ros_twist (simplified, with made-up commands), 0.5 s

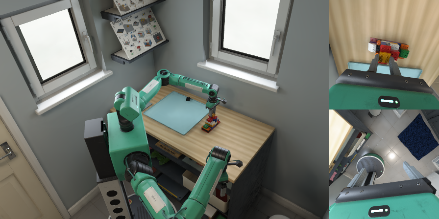R 447 -366 271, 0 0 -100, 0 -100 0, 110. L 672 334 113, 0 0 -100, -83 -56 1, 31. Base. Camera 123 -1094 1374, 11 78 -62, 98 -20 -8

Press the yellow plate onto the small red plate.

right_twist: {linear: {x: 0.000, y: 0.000, z: 0.000}, angular: {x: 0.00, y: 0.00, z: 0.00}}
right_gripper: {position: 0.110}
left_twist: {linear: {x: 0.003, y: -0.001, z: -0.010}, angular: {x: 0.02, y: 0.00, z: 0.00}}
left_gripper: {position: 0.018}
cmd_vel: {linear: {x: 0.000, y: 0.000}, angular: {z: 0.000}}
